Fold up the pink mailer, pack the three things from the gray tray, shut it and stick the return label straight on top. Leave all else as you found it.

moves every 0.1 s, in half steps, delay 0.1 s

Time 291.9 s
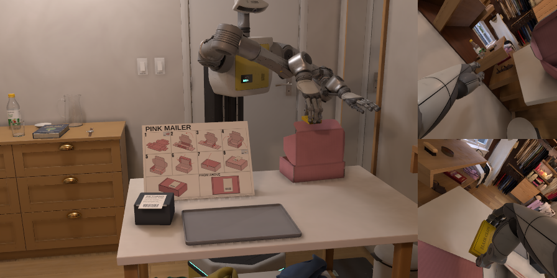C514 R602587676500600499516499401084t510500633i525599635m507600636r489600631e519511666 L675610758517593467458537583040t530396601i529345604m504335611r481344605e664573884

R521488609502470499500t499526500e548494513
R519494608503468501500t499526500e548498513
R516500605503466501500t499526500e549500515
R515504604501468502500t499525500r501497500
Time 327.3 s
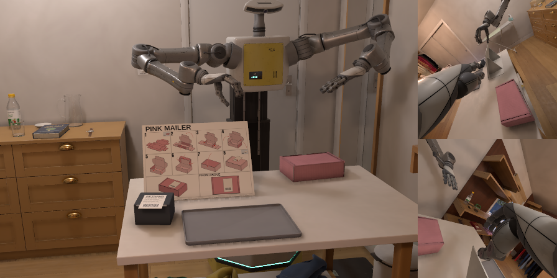C514 R522571689549582470570442458054t513516634i525585636m506586636r489586631e420532775 L640577716484598493590517540040t530396602i529345605m505334610r481344605e708504800

B497450509
B497446510
B497442510
B497438511
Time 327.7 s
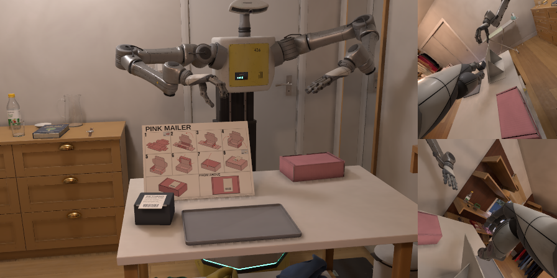C514 R506570684550582472571442460054t513516634i525585636m506586636r489586631e402532768 L623577714484598492589518542040t530396602i529345605m505334610r481344605e690504800

B497435511
B497432512
B496429513
B496427514
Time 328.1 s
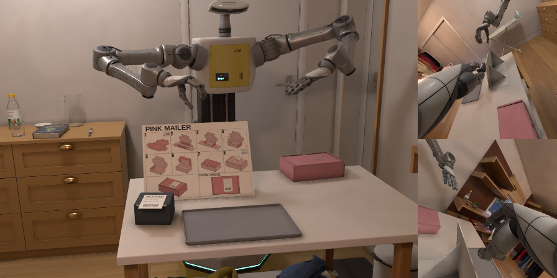C514 R484570677551582473572442462054t513516634i525585636m506586636r489586631e379532758 L601577711485598492587517545040t530396602i529345605m505334610r481344605e665504799

B497426513
B497425513
B496424514
B496425514
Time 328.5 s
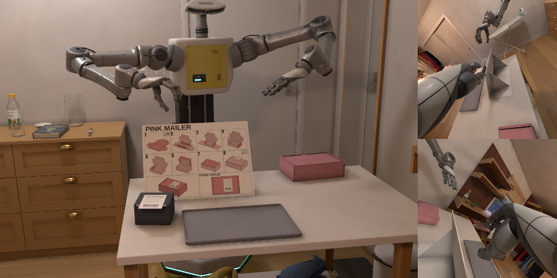C514 R460571668552582475574442465054t513516634i525585636m506586636r489586631e353532745 L575577706485598491586517549040t530396602i529345605m505334610r481344605e637504797

B497426513
B497427513
B496429513
B496432512
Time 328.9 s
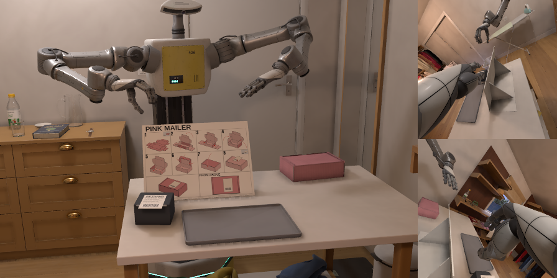C514 R437571658553582477575442468054t513516634i525585636m506586636r489586631e327532730 L551577701485598491584517552040t530396602i529345605m505334610r481344605e609504794

B497435511
B497439511
B497442511
B497446510
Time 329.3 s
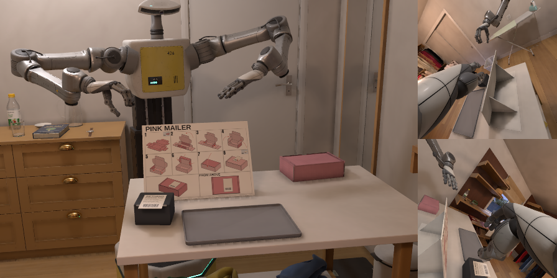C514 R418571649554582479576442470054t513516634i525585636m506586636r489586631e304532717 L529577695486599490582517555040t530396602i529345605m505334610r481344605e584504790

B497451509
B498457507
B498462506
B498467506
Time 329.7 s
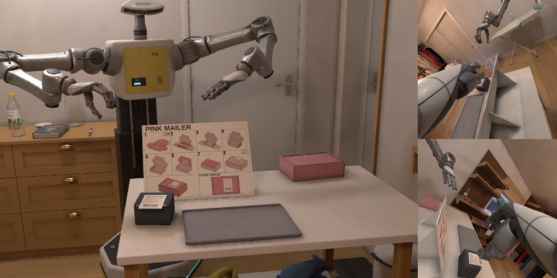C514 R403571642554582480577442472054t513516634i525585636m506586636r489586631e288532707 L514577691486599490581517557040t530396602i529345605m505334610r481344605e565504787

B498473505
B499480504
B500486503
B500493502
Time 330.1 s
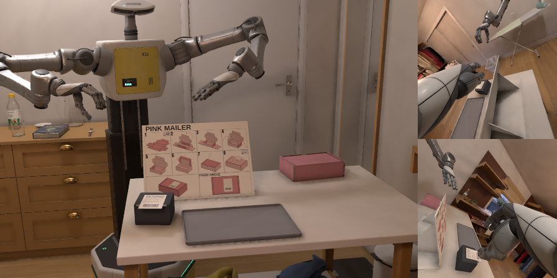C514 R396571638555582481577442473054t513516634i525585636m506586636r489586631e278532700 L506577688486599490580517558040t530396602i529345605m505334610r481344605e555504785

B500496502
B500494505
B500486512
B500479519
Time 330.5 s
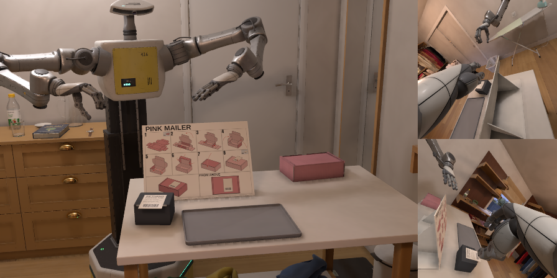C514 R396570637554582482578443474054t513516634i525585636m506586636r489586631e276532698 L506578689486598489579518559040t530396602i529345605m505334610r481344605e552504785

B500471526
B500464531
B500457537
B501451543
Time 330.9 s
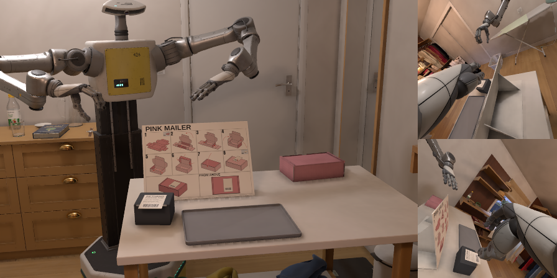C514 R397570631556582486579442480054t513516634i525585636m506586636r489586631e274532685 L502577691487598488574517565040t530396602i529345605m505334610r481344605e543504790

B501446549
B502441553
B502436556
B502433558
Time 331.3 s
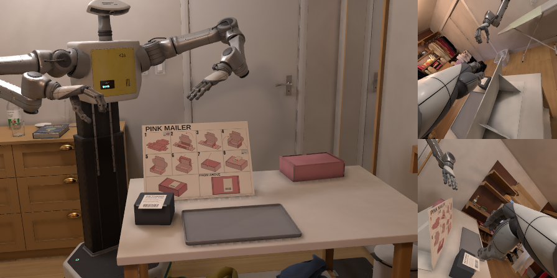C514 R401570620557582495582442493054t513516634i525585636m506586636r489586631e271532650 L495577696489598486563518576040t530396602i529345605m505334610r481344605e517504801

B502431561
B503429564
B503428565
B503427564
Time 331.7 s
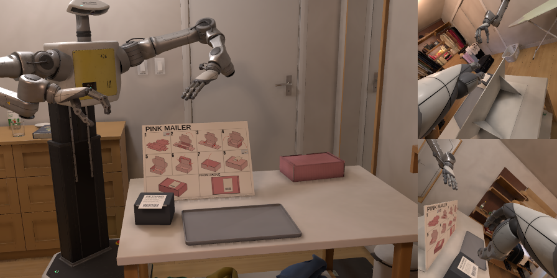C514 R408571608557582506581442508054t513516634i525585636m506586636r489586631e274532615 L487577700492598485548517586040t530396602i529345605m505334610r481344605e490504807

B502427564
B502428563
B502432560
B503435558
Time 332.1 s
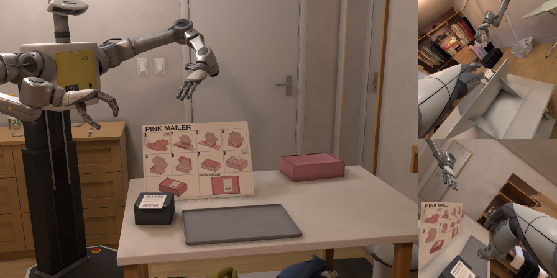C514 R415571599556582515579442521054t513516634i525585636m506586636r489586631e281532588 L478577702494598484534517592040t530396602i529345605m505334610r481344605e468504809

B502438555
B502442551
B501447547
B501453542
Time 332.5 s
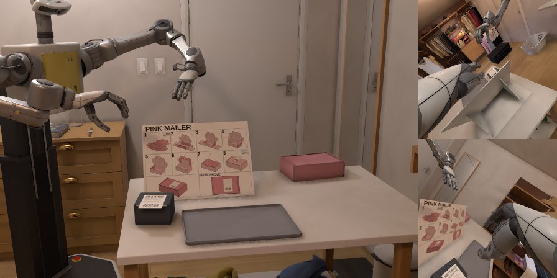C514 R424571591553582523575442533054t513516634i525585636m506586636r489586631e294532559 L471577703497598483519517597040t530396602i529345605m505334610r481344605e443504807

B500460536
B500466530
B500473523
B500481517
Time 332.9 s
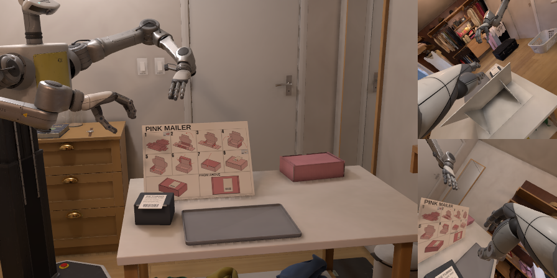C514 R430571587550582528571442540054t513516634i525585636m506586636r489586631e304532541 L465577703499598483510517598040t530396602i529345605m505334610r481344605e426504803

B500489510
B500494505
B502492504
B503483509
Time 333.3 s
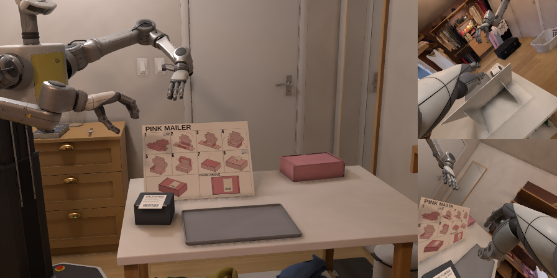C514 R432571586549582530570442542054t513516634i525585636m506586636r489586631e308532536 L464577703499598483507517598040t530396602i529345605m505334610r481344605e421504802

L498498497 B505470516
B508459521
B510450526
B511443530
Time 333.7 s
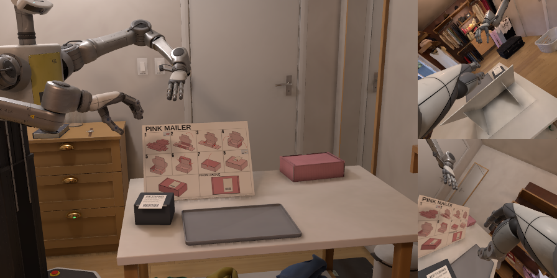C514 R437570579548582532568443545054t513516634i525585636m506586636r489586631e314532524 L463577697500598482502518598040t530396602i529345605m505334610r481344605e416504795

B512437533
B514434534
B514434535
B513436534
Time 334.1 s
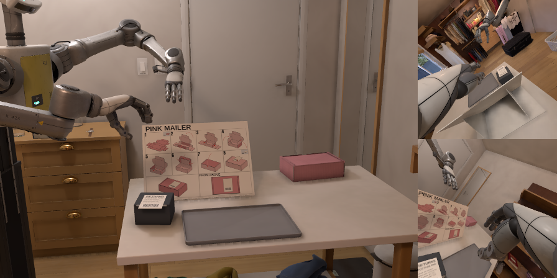C514 R446570565545582536563442552054t513516634i525585636m506586636r489586631e329532500 L461577685502598483493517598040t530396602i529345605m505334610r481344605e406504778

B512439532
B511445529
B509452525
B507462520
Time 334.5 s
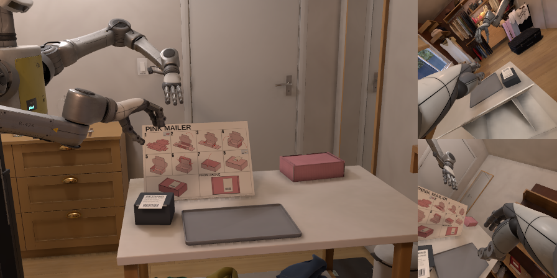C514 R457571552541582540559442557054t513516634i525585636m506586636r489586631e346532476 L461577673503599483484517597040t530396602i529345605m505334610r481344605e397504761

B505473514
B503485508
hold
hold
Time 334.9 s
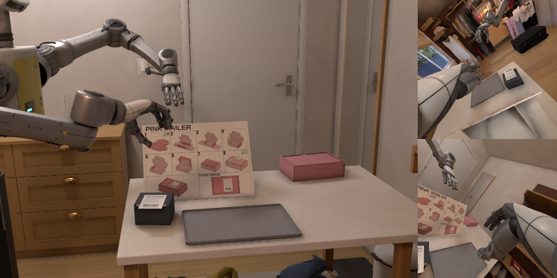C514 R461571547540582542557442559054t513516634i525585636m506586636r489586631e355532466 L461577668504599483481517597040t530396602i529345605m505334610r481344605e393504753

hold
hold
hold
hold
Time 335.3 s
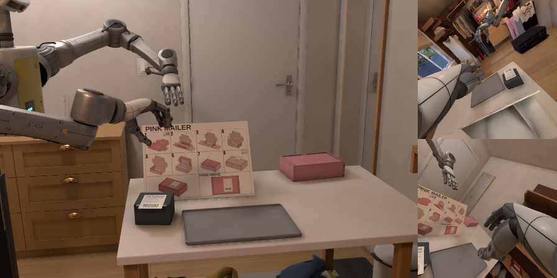C514 R461571548540582542557442559054t513516634i525585636m506586636r489586631e355532466 L461577669504598483481517597040t530396602i529345605m505334610r481344605e393504752

hold
hold
hold
R493524507503492498500t501504500i500496500m500496500r500496500
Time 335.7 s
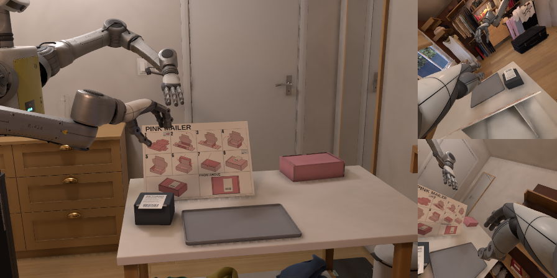C514 R461571548540582542557442559054t513516634i525585636m506586636r489586631e355532466 L461577669504598483481517597040t530396602i529345605m505334610r481344605e393504752

R487552513509484496500t501507500i500493500m500493500r500493500
R485582520515476494500t502510500i500495500m500495500r500490500
R484596526517470493500t501505500i500494500m500495500r500495500
R482606530519468492500t501504500i500495500m500495500r500496500
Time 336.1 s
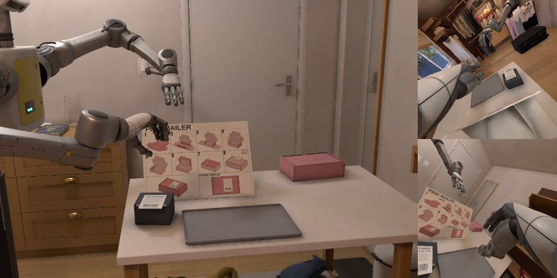C514 R459583551536577552547436561040t514524634i525580636m506580635r489578631e355544466 L461577669504598483481517597040t530396602i529345605m505334610r481344605e393504752

R482604530519468492500t500504499i500496499m500497499
R482604530519468492500t500501500i500498500m500499500
R483604531517468493500t500503500i500498500m500499500
R483606531517468493500t500509498i499494499m500497499
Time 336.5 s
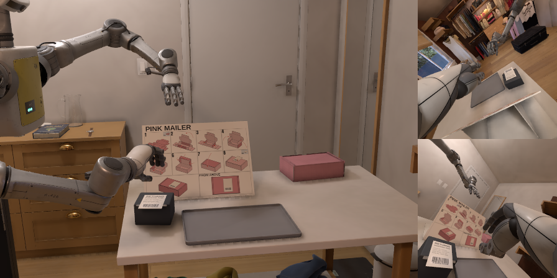C514 R454607558525565571526424560032t515527634i525575635m506576635r489576631e361572475 L461577669504598483481517597040t530396602i529345605m505334610r481344605e393504752

R484604530517468493500t500502500i500499500m500499500
R484604530517468493500t500497500i500502500
R484600530516470491500
R487584523513474494500
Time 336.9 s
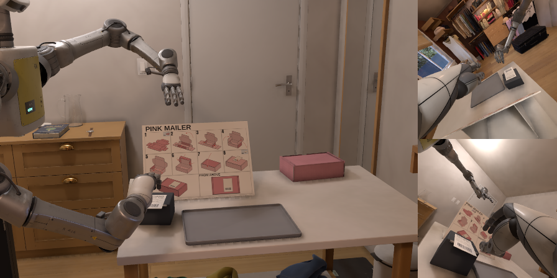C514 R451626564513555582511417554030t515528634i525574635m506575635r489576631e368585485 L461577669504598483481517597040t530396602i529345605m505334610r481344605e393504752

R491562518509480496500
R495532511
hold
hold
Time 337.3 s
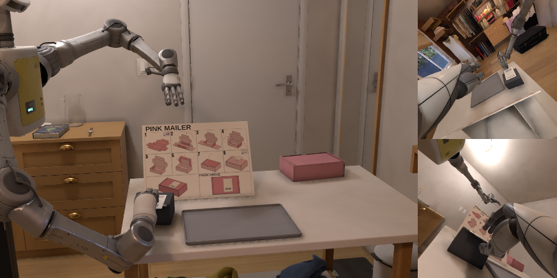C514 R449637568505549587502413549032t515526634i525575635m506575635r489576631e376595496 L461577669504598483481517597040t530396602i529345605m505334610r481344605e393504752

hold
R499502513
R501508526
R501510533500498500500
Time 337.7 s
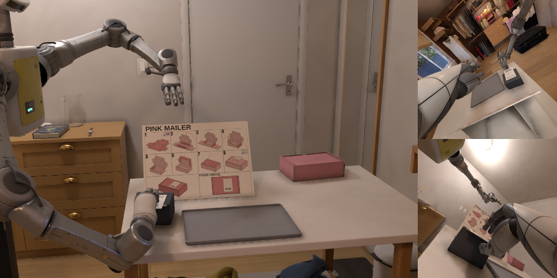C514 R449637569505550587503413550032t515526634i525575635m506575635r489576631e377594496 L461577669504598483481517597040t530396602i529345605m505334610r481344605e393504752

R501506533
R499502530
R498498526
R497498514
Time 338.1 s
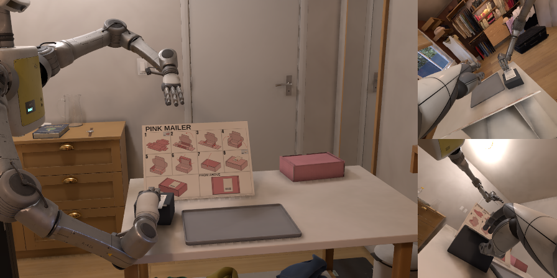C514 R450639576504550587502413550032t515526634i525575635m506575635r489576631e378597499 L461577669504598483481517597040t530396602i529345605m505334610r481344605e393504752

hold
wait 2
Rt500503500i500497500m500497500r500496500
Rt501504500i500496500m500495500r500495500
Rt501504500i500496500m500495500r500495500
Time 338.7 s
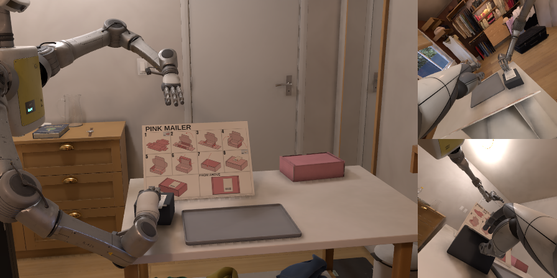C514 R450639577504550587502413550029t515528634i525573635m506573635r489574631e378597500 L461577669504598483481517597040t530396602i529345605m505334610r481344605e393504752

Rt501503500i500496500m500495500r499495500
Rt500503500i500496500m500495500r499495500
Rt500503500i500496500m500495500r500495500
Rt500503500i500496500m500495500r500495500
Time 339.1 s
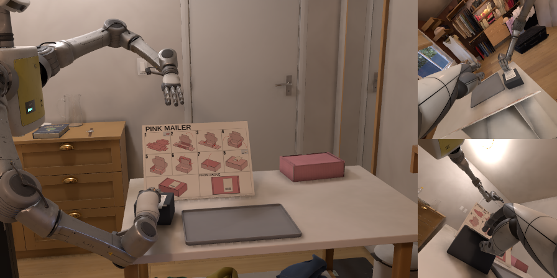C514 R450639577504550587502413550021t515531634i525569635m506568635r488568631e378597500 L461577669504598483481517597040t530396602i529345605m505334610r481344605e393504752

Rt501503500i500496500m500495500r500495500
Rt501503500i500495500m500495500r500494500
Rt501504500i500495500m500495500r500494500
Ri500495500m500495500r500494500
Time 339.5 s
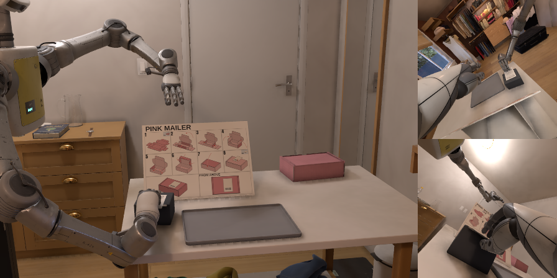C514 R450639577504550587502413550011t516535634i525564635m506561635r488562632e378597500 L461577669504598483481517597040t530396602i529345605m505334610r481344605e393504752

Rt501504501i500495500m500499500
Rt501504500i500495500
Rt501504500i500497500
Rt501506500i500500499
